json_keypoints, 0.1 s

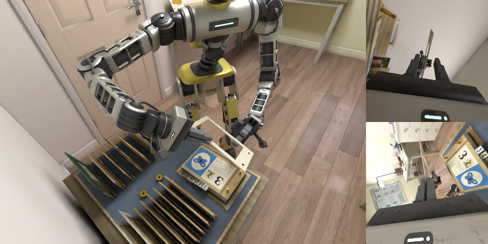R 492 -213 232, 16 83 -53, 3 -54 -84, 3. L 460 -83 143, 60 -66 45, -4 54 84, 36. Base. Camera 804 -340 642, -69 14 -71, 28 96 -7
{"right": {"points": [472.6, -313.5, 295.3, 491.3, -207.3, 241.4, 491.9, -219.4, 222.5]}, "left": {"points": [388.3, -3.9, 89.4, 459.0, -68.3, 167.2, 461.0, -98.7, 119.7]}, "base": [0.0, 0.0, 0.000]}

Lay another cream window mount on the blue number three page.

{"right": {"points": [472.8, -313.3, 295.5, 491.5, -207.9, 240.5, 492.1, -218.7, 223.6]}, "left": {"points": [391.4, -7.9, 92.6, 462.1, -72.5, 170.3, 464.1, -102.8, 122.8]}}
